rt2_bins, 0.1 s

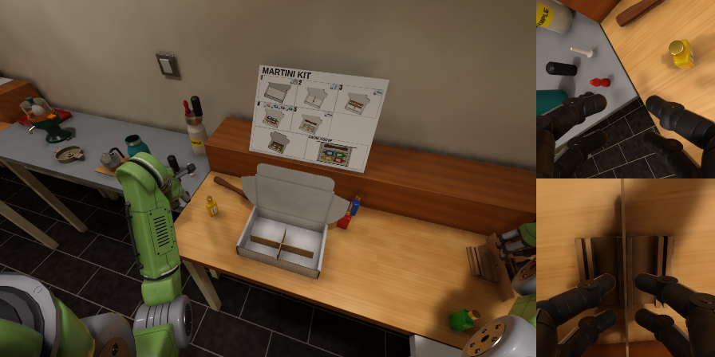R 517 -635 933, 0 0 -100, 23 97 0, 16, tips 18 -16 146, 18 16 146, -18 16 147, -18 -16 147. L 534 363 1027, 54 20 -82, -57 -63 -53, 33, tips 18 25 147, 18 -25 147, -18 -25 147, -18 25 146. Base. Camera 113 11 1566, 69 11 -72, 15 -99 0

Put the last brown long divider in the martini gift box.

0 128 128 123 128 128 128 223 128 128 128 128 128 128 128 128 128 128 128 128 128 128 128 128 128 128 187 128 128 128 128 128 128 128 128 128 128 128 128 128 128 128
